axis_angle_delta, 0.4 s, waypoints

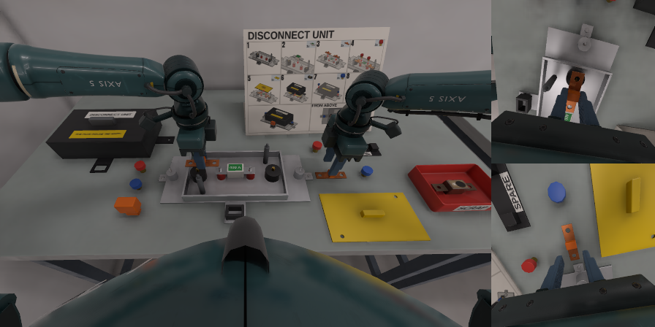R 451 -224 44, -1 1 -100, -100 -2 1, 36. L 441 108 74, 0 1 -100, 100 2 0, 21. Base. Head 0 50. Camera 107 -1 459, 64 0 -77, 0 -100 0

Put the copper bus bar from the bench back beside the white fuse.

right position: 0.1 -1.4 -0.5; rotation: -0.96 -0.22 -0.18 0.3
left position: 0.2 -1.3 -0.5; rotation: -0.31 0.61 -0.73 0.2; gripper: 1.2
base: 0.0 0.0 0.0
